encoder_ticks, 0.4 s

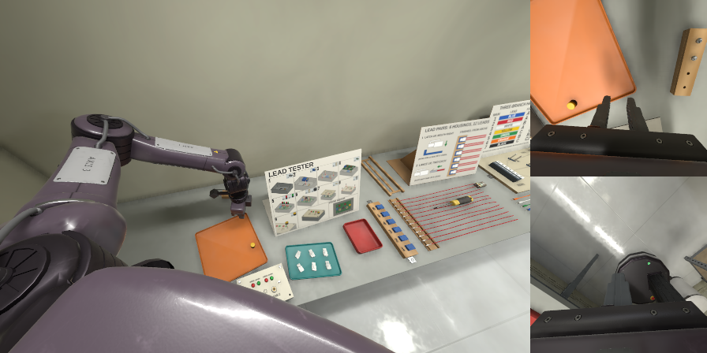R joints 66 131 -109 133 -51 -12 2, 129 -448 156, 1 1 -100, -99 12 -1, 0. L joints 84 49 -118 101 -59 -9 67, 425 239 88, 0 0 -100, 96 29 0, 26. Torso joints 829. Base. Head 20 50. Camera 125 26 755, 60 22 -77, 34 -94 0
2800,3540,805,3564,1473,1914,2070,0,3008,2600,709,3193,1375,1943,2812,26,829,0,0,2048,2277,2621

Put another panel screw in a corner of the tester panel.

2800,3540,805,3564,1473,1914,2070,0,3014,2597,712,3002,1382,2044,2653,26,829,0,0,2048,2277,2621
